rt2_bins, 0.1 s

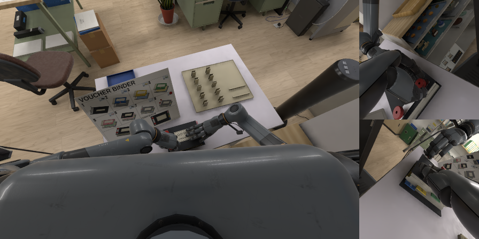R 323 -156 726, -3 24 -97, -25 94 24, 28, tips 58 103 74, 33 142 97, 6 153 101, -22 144 97. L 246 36 788, -1 0 -100, 14 99 0, 20, tips 17 -30 123, 25 -66 125, 6 -67 125, -13 -41 66. Base. Head -4 68. Camera 104 -3 1500, 38 -3 -93, -7 -100 0

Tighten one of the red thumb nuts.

0 128 128 128 128 128 128 220 128 128 128 128 128 128 128 128 128 128 128 128 128 127 128 128 128 102 251 129 121 125 128 132 126 128 132 126 128 128 127 128 128 128 128 128
